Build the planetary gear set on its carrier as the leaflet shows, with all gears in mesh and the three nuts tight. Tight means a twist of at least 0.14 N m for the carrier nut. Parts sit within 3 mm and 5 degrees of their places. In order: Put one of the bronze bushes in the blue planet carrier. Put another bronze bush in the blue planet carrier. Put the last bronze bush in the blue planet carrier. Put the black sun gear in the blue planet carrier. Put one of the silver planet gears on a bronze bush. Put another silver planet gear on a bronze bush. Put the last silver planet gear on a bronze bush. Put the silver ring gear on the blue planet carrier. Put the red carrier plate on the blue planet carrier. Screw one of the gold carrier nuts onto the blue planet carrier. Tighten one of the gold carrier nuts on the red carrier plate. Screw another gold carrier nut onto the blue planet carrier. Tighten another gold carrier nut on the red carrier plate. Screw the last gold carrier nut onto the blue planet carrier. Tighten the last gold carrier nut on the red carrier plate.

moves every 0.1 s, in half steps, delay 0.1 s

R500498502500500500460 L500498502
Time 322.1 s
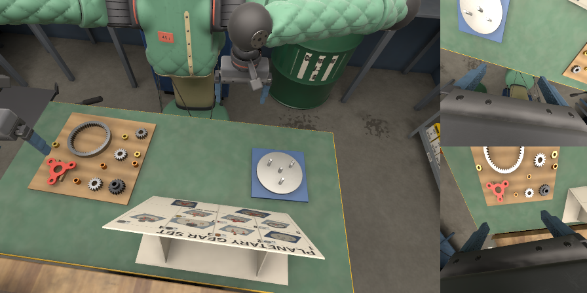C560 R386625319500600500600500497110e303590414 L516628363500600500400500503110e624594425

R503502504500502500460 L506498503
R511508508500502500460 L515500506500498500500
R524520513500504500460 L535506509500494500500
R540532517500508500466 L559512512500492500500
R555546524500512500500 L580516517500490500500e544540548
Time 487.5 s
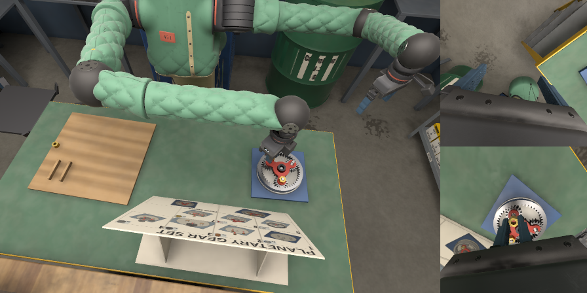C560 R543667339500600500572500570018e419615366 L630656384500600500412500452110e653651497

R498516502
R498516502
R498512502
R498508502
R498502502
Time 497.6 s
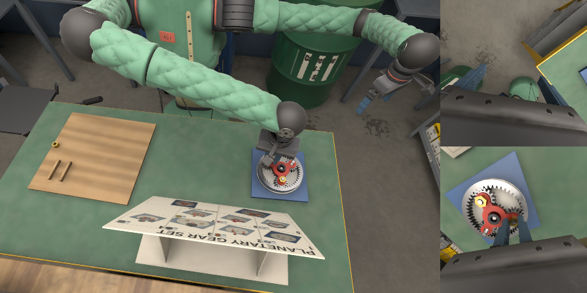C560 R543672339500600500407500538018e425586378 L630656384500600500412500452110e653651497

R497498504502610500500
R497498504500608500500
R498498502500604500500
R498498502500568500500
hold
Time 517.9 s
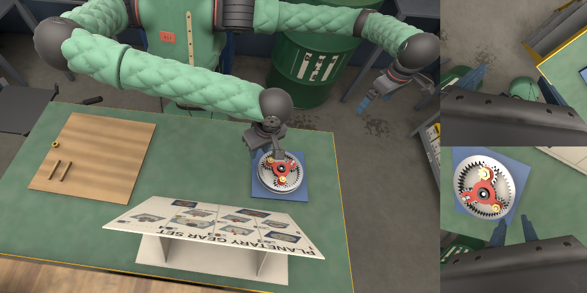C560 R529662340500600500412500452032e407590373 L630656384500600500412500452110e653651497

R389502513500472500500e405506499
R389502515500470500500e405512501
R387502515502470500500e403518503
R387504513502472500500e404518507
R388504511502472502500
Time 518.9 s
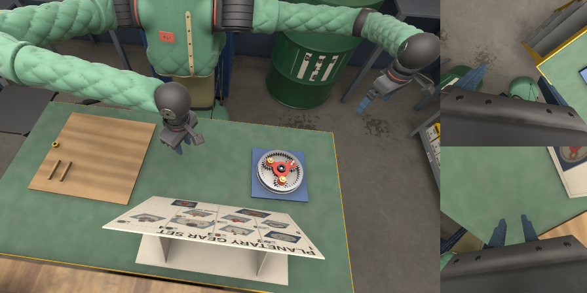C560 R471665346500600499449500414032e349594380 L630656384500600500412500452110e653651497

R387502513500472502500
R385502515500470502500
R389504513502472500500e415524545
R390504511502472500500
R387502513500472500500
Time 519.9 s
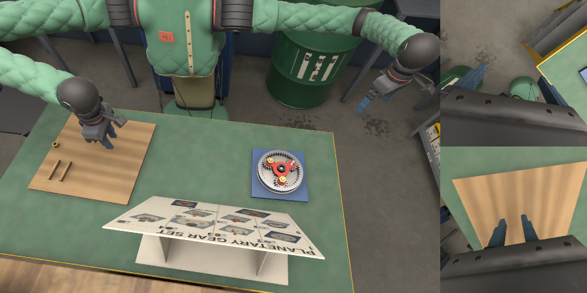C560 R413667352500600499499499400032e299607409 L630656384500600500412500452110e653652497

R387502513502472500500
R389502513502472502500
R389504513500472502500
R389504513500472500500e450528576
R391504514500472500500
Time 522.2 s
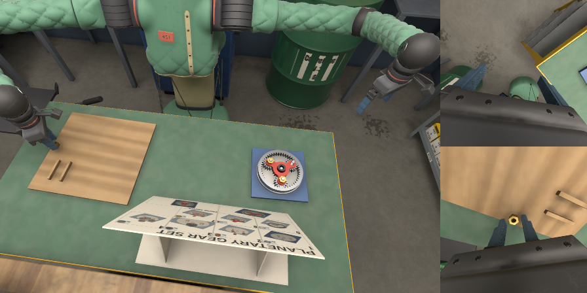C560 R360681357500600500545500411032e272627447 L630656384500600500412500452110e653651497

hold
hold
R500498502500500500468
hold
hold
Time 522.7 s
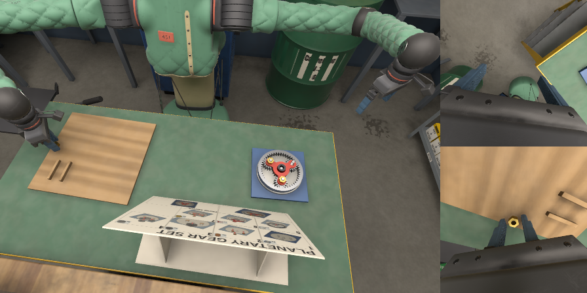C560 R360682357500600500545500411032e272626447 L630656384500600500412500452110e653652497

hold
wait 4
R498488502
R497472504
R497448504
R500430502
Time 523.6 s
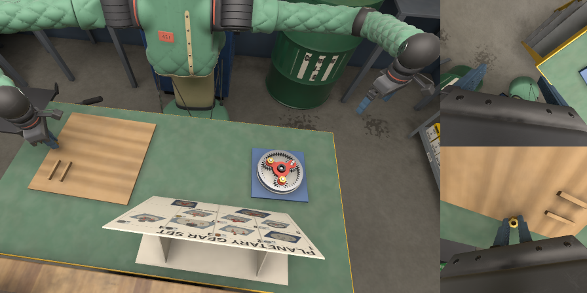C560 R360680357500600500545500411018e272626447 L630656384500600500412500452110e653652497

R508420499500498500500
R518428498500494500500e515468476
R545452498500488500500
R571474495500480500500
R594490492500474500500
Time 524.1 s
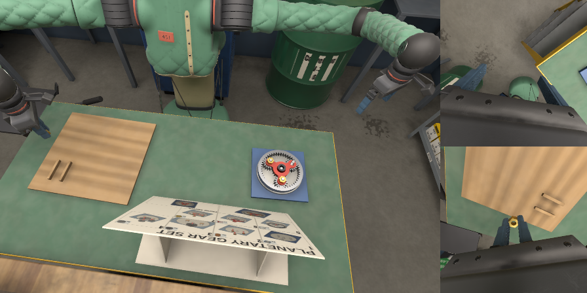C560 R365663356500600500549500413018e274620443 L630656384500600500412500452110e653651497

R602496489500472500500e550474416
R606498490500470500500e558468413
R610496491500470500500e562472411
R612496491500470498500e566480410
R610498491500470498500e570482413
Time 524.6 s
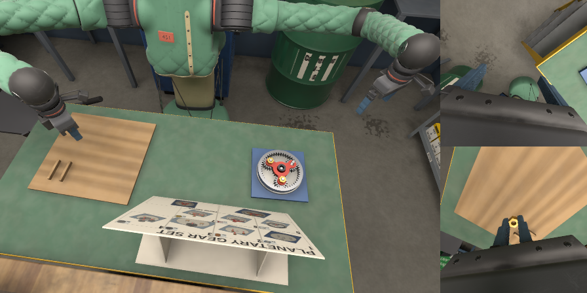C560 R392662353499600500570501428018e287612423 L630656384500600500412500452110e653652497

R608498490498470498500e576482415
R612498491498468498500e580484416
R612498491500470498500e586488417
R610498492500470500500e587490421
R610498492500470500500e593492424
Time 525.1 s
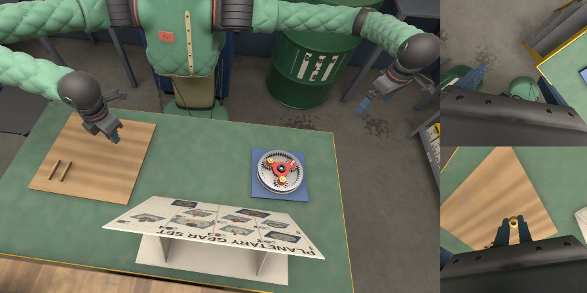C560 R422662351500600500586500450018e306607402 L630656384500600500412500452110e653651497

R608496490498470500500e594496428
R610498491498470498500e600498431
R612498491500468498500e602498435
R608498490500470498500e603498441
R608496490498470500500
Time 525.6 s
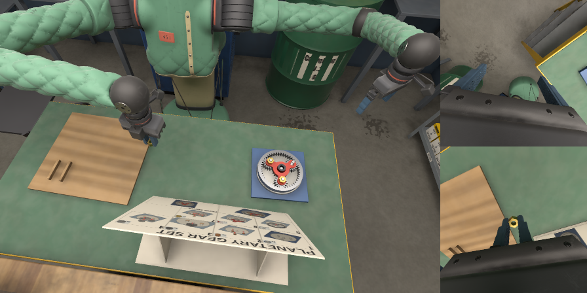C560 R452662348500600500597500476018e331605385 L630656384500600500412500452110e653652497

R610496491498470500500
R612498491500470500500
R610498491500470498500e613510457
R610498491498470498500e612506464
R610496492498470498500e617508467
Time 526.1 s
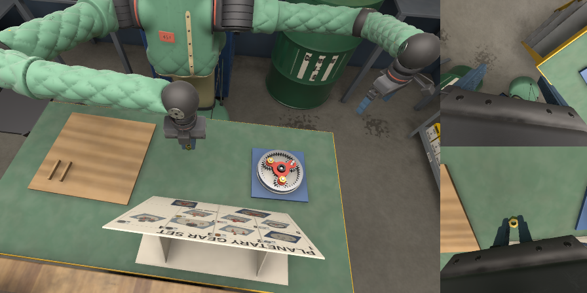C560 R481662345499600501600501503018e358605373 L630656384500600500412500452110e653651497

R610496492498470500500e617514471
R608496490498470500500e616514477
R608498490500470498500e619516482
R606498490500470498500
R608496490498470500500
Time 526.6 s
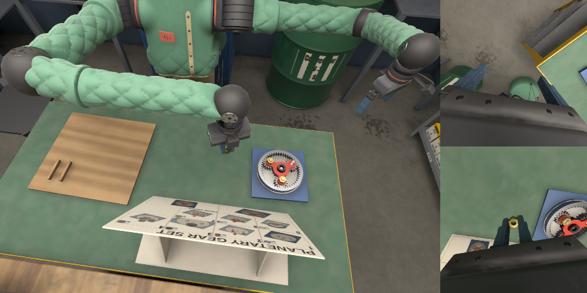C560 R511662342500600501595500530018e387606367 L630656384500600500412500452110e653651497

R610496491498470500500
R608496490498470498500
R610498491498468498500
R606498492498470500500
R600496493498472500500
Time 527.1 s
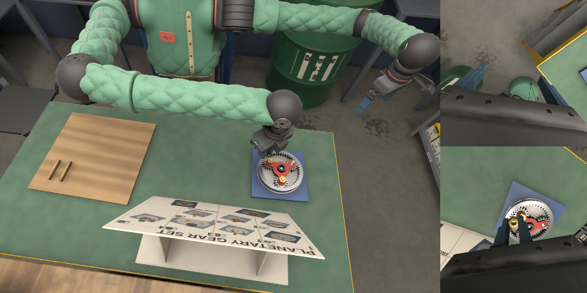C560 R540662339500600501583500556018e416610367 L630656384500600500412500452110e653651497

R588498494498476498500
R559508494498484498500
R535520497498490500500
R512520500
R500516500
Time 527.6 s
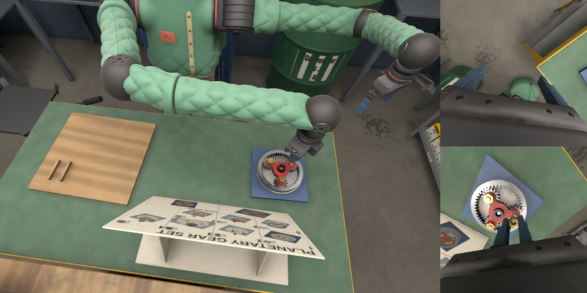C560 R560665337500600500571500570018e437614371 L630656384500600500412500452110e653651497

R496506501
hold
hold
hold
hold
hold
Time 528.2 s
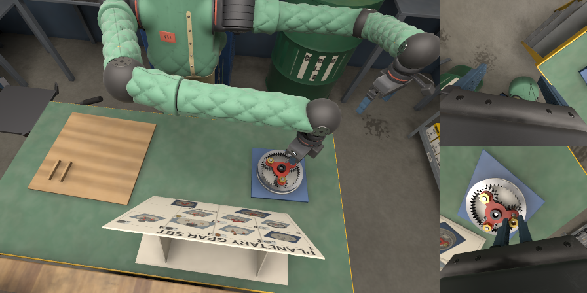C560 R561667337500600500571500570018e438615371 L630656384500600500412500452110e653651497

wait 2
R498504502
R497512504500500498500
R497516504
R498514502
R498512502
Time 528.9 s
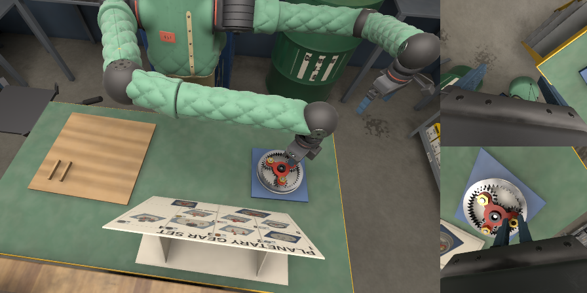C560 R561670337500600500571500570018e437617370 L630656384500600500412500452110e653651497

R498508502e518508504
R498502502
hold
hold
hold
R498502502500544500500
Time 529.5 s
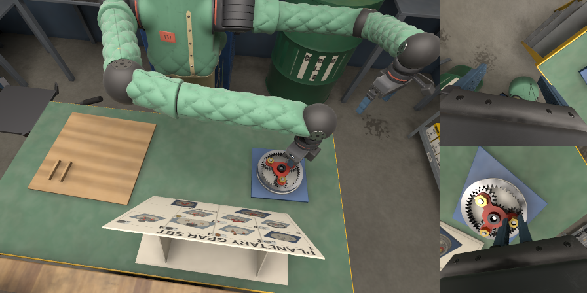C560 R561672338500600500571500570018e438617371 L630656384500600500412500452110e653651497

R498502502500586500500
R498502502500606500500
R498502502500608500500
R498502502500608500500
R498502502500608500500
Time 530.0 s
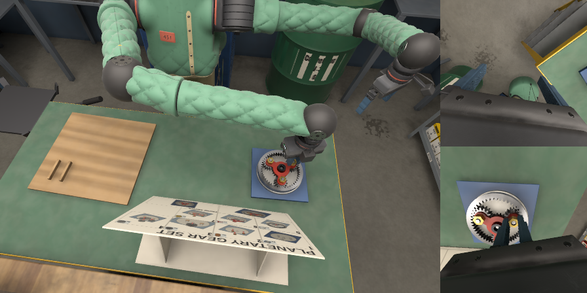C560 R561672338500600500600500509018e438614371 L630656384500600500412500452110e653651497

R498502502500608500500
R498502502500606500500e521486511
R498502502500608500500
R496502501500608500500
R496502501500608500500
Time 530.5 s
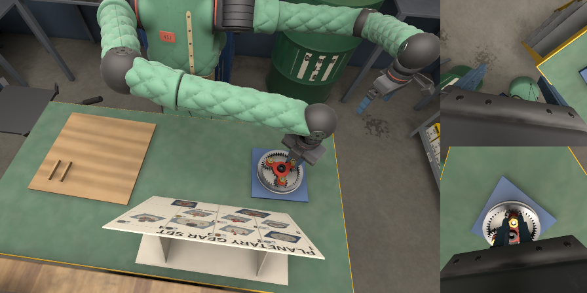C560 R561672338500600500564500423018e439608373 L630656384500600500412500452110e653651497

R496502501500608500500
R496502501500608502500
R496502501500610502500
R496502501500606500500
R496502501500606500500
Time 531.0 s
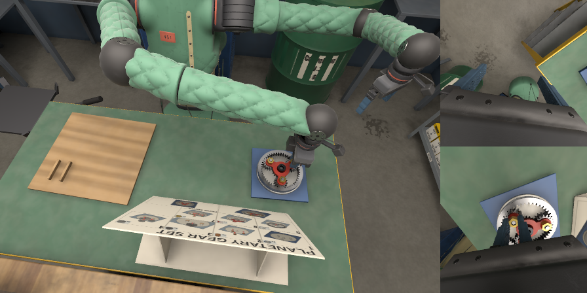C560 R561672337500600500471500404018e440603375 L630656384500600500412500452110e653651497

R496502501500608502500e530484516
R496502501500610502500
R498502502500610500500
R496502501500610502500
R496502501500608502500
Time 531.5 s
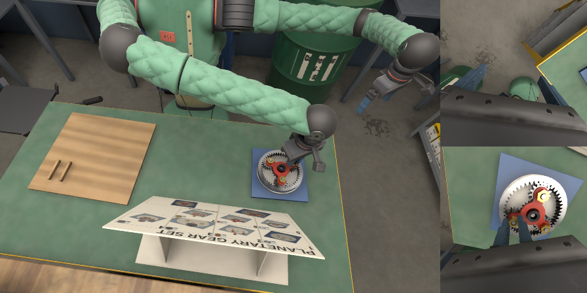C560 R561672337500600500405500470018e442596378 L630656384500600500412500452110e653651497

R496502501500608500500
R498502502500606500500e534484521
R498502502500608502500
R498502502500604502500
R498502502500600500500e528498514
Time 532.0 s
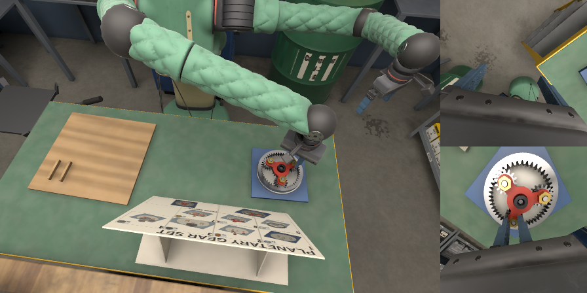C560 R561672337500600500422500562018e445587383 L630656384500600500412500452110e653651497

R498502502500598500500e522510505
R498502502500598500500e520514503
R498502502500574500500e518518498
R498502502500536500500
hold
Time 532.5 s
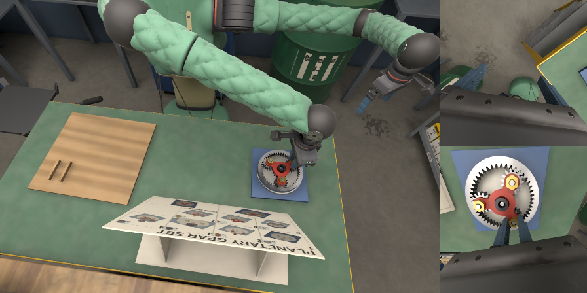C560 R561672337500600500493500600018e447584386 L630656384500600500412500452110e653651497

hold
R498502502500500500510
hold
hold
hold
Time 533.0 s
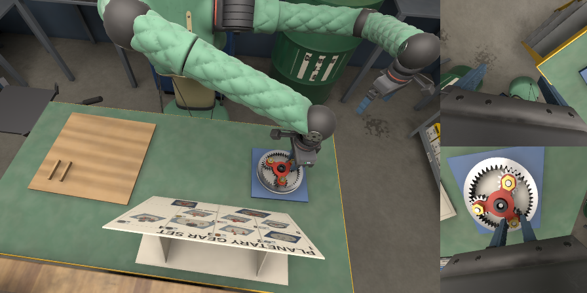C560 R561673337500600500497500600028e447584385 L630656384500600500412500452110e653651497

R497494504500490500500
R497494504500450500500
R498496502500412500500
R498498502500392500500
R498496500500390500500
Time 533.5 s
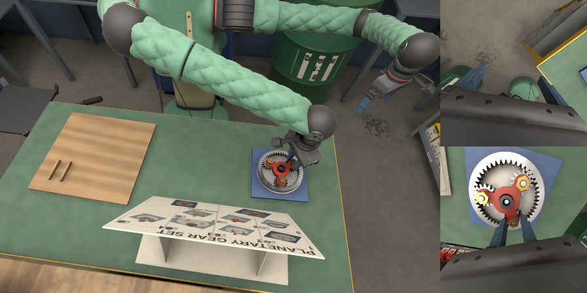C560 R561673337500600501456499590028e445587383 L630656384500600500412500452110e653651497

R498496502500388500500
R497496504500390500500
R497498504500392500500
R498496502500392498500
R498496502500390498500
